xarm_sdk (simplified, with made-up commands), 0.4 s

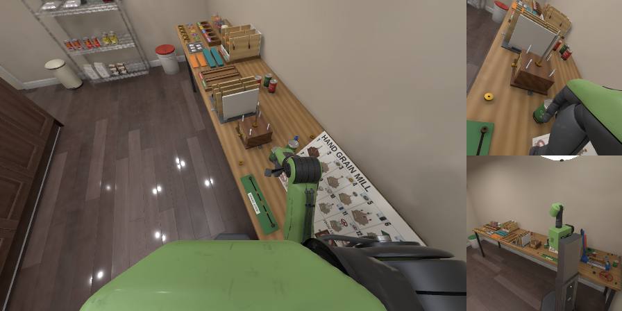R 404 -168 188, 1 2 -100, 100 -8 1, 25, tips 15 19 124, 16 74 125, 6 44 74, -10 40 66. Base. Head 0 58. Camera 118 0 734, 53 0 -85, 0 -100 0
arm.set_servo_cartesian([403.8, -168.0, 187.6, 179.6, -0.9, 85.2])
arm.set_gripper_position(224)
arm.move_thumb(15.2, 18.7, 124.0)
arm.move_index(15.6, 74.3, 125.1)
arm.move_middle(6.3, 43.7, 74.2)
arm.move_ring(-9.7, 40.3, 66.2)
base.move(0.0, 0.0, 0.0)
head.move(0.0, 57.9)

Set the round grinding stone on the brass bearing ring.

arm.set_servo_cartesian([396.2, -168.4, 188.1, 180.0, -0.4, 86.0])
arm.set_gripper_position(231)
arm.move_thumb(15.3, 18.1, 124.0)
arm.move_index(15.5, 74.8, 125.1)
arm.move_middle(6.2, 43.8, 74.8)
arm.move_ring(-9.7, 40.4, 66.3)
base.move(-0.3, 0.0, 0.0)
